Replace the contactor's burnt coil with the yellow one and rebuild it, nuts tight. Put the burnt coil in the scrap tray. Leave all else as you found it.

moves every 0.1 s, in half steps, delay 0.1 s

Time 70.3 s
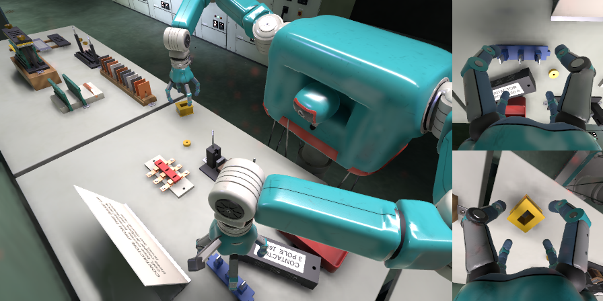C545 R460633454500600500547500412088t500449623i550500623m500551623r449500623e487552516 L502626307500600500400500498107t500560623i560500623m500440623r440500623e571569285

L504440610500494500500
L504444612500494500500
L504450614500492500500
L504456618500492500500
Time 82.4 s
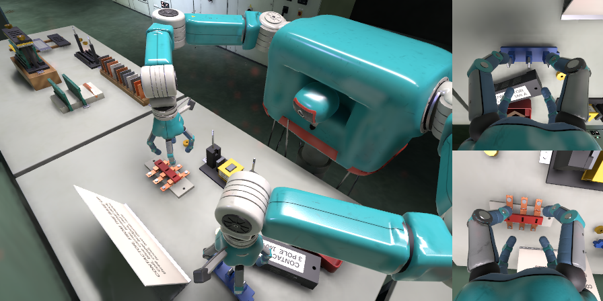C545 R458629373501600501506501400067t500460623i540500623m500540623r461500623e457571445 L503632297501600500400501501078t500545623i545500623m500454623r454500623e574575283

R464536504498512502500
R482514503500506502500 L502498500
hold
R502498500
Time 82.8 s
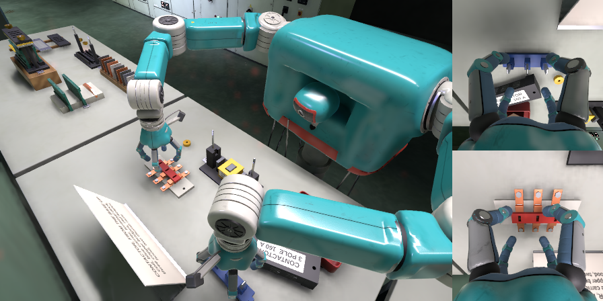C545 R453635373500600500500500400067t500460623i540500623m500540623r461500623e457574445 L502632297500600500400500500078t500545623i545500623m500454623r454500623e573575283

hold
hold
hold
Rt500493500i508500500m500507500r492500500 L502524502t500495500i495500500m500505500r505500500
Rt500484500i516500500m500516500r483500500 L502552502
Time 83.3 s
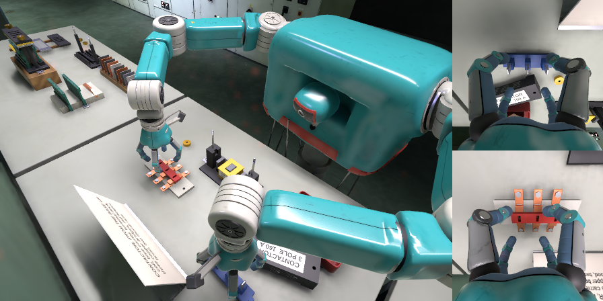C545 R453635373500600500500500400067t500460623i540500623m500540623r461500623e457574445 L502633297500600500400500500078t500545623i545500623m500454623r455500623e573576283

Rt500482500i518500500m500518500r481500500 L502564502t500495500m500505500r505500500
L500558500500502500500t500495500i495500500m500505500r505500500
L500544502t500495500i495500500m500505500r505500500
L502526502t500495500i495500500m500505500r505500500
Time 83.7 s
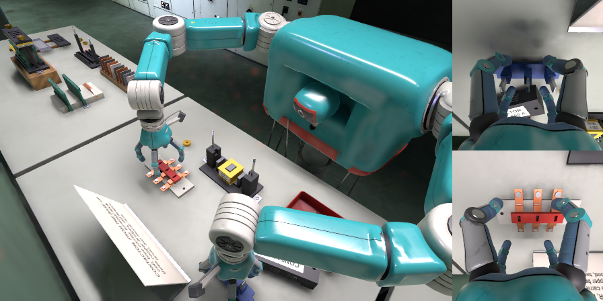C545 R453635373500600500500500400102t500442623i557500624m500557624r442500624e457574445 L502646297501600500400501501065t500539623i539500624m500460623r460500623e573583284

L502510502t500495500i494500500m500505500r505500500
Lt500495500i494500500m500505500r505500500
Lt500495500i494500500m500505500r506500500
Lt500495500i494500500m500505500r506500500
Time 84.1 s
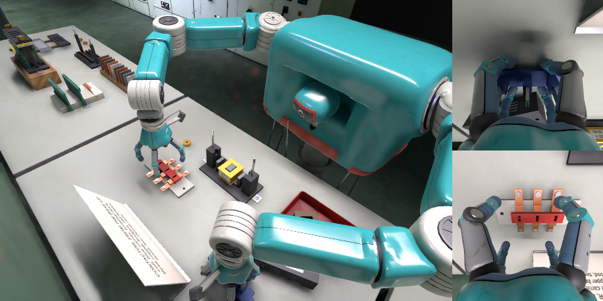C545 R453635373500600500500500400104t500441623i559500623m500559623r441500623e457574445 L502649297500600500400500501053t500533623i533500624m500466623r466500623e573584284

Lt500495500i494500500m500505500r506500500
Lt500499500i494500500m500505500r501500500
Lt500497499i495500498m500504499r505500498
Lt500491497i488500495m500512496r513500495
Lt500486495i481500492m500519493r521500492
Lt500485494i480500491m500520492r521500492
Li480500492
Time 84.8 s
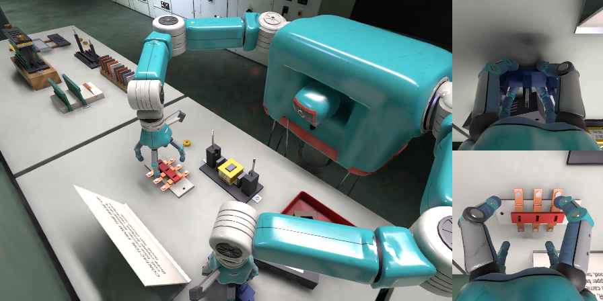C545 R453635373500600500500500400104t500441623i559500623m500559623r441500623e457574445 L502649297500600500400500501043t500528623i528500623m500471623r471500623e573584284

Lt500487495
L500494500
hold
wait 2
R502520502t500507500i496500500m500496500r504500500 L502466504t500484493i476500490m500524490r524500490
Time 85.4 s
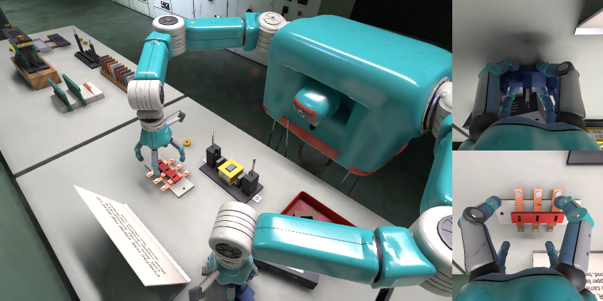C545 R453635373500600500500500400104t500441623i559500623m500559623r441500623e457574445 L502649297500600500400500501043t500528623i527500623m500471623r471500623e573584284

R502542502e500518500 L503436510t500483493i475500489m500525489r525500489
R504550504i496500500m500496500r504500500e502524496 L502416536
R504544502i495500500m500496500r504500500e502522498 L503410568r525500489
R502532502m500496500r505500500 L502412592
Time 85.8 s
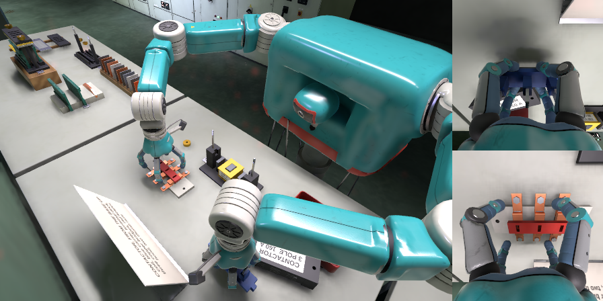C545 R453644373500600500500500400093t500448623i554500623m500554623r445500623e457578444 L502633304500600500400500501043t500527623i527500623m500471623r472500622e572575284

R502524504i495500500m500496500 L505428608
R500508500t500502500i495500500m500495500r505500500 L502430614
Rt500503500i495500500m500495500r505500500 L504440616
Rt500503500i495500500m500495500r505500500 L504444618500498500500
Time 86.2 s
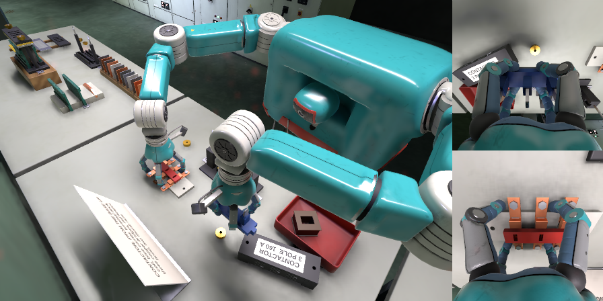C545 R453648373500600500500500400087t500449623i549500623m500550623r450500623e458580444 L503619328500600500400500501043t500527623i527500623m500471623r472500622e565568290

Rt500503500i500500499m500500499r499500500 L504448620
Rt500503500i501500500r499500500 L504452622
Rt500503500m500501500 L504458622
Rt500505500i489500500m500488500r511500499 L504466614
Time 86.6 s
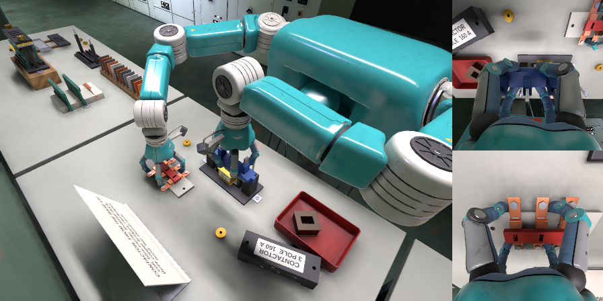C545 R453648373500600500500500400085t500452623i550500623m500551623r450500623e458580444 L504609354500600500400500500043t500527623i527500623m500471623r472500622e554562303

Rt500512499i477500497m500476498r523500497 L503478598
Rt500519498i470500494m500468494r532500494 L503504566
Rt500518497r529500494 L502534532
Rm500471494 L503568510
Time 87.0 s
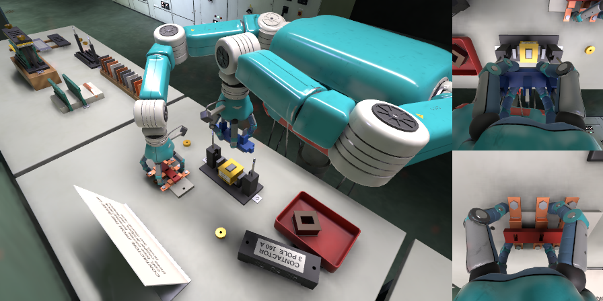C545 R453648373500600500500500400080t500454623i546500623m500547623r454500623e458580444 L504611369500600500400500500043t500527623i527500623m500471623r472500622e549562312

L502586502
Rm500472494 L502572502
L500544502
L502520500
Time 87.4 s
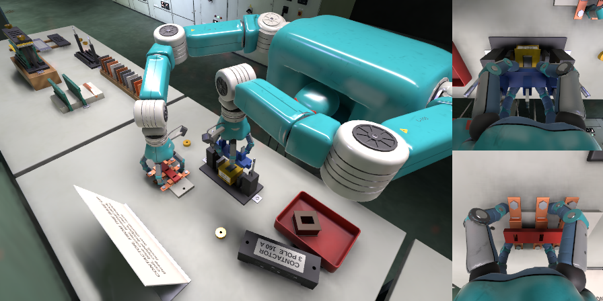C545 R453648373500600500500500400079t500454623i546500623m500547623r454500623e458580444 L504626369500600500400500500043t500527623i527500623m500471623r472500622e548570312

L502504500
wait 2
L500498502
L500502502
L500506500
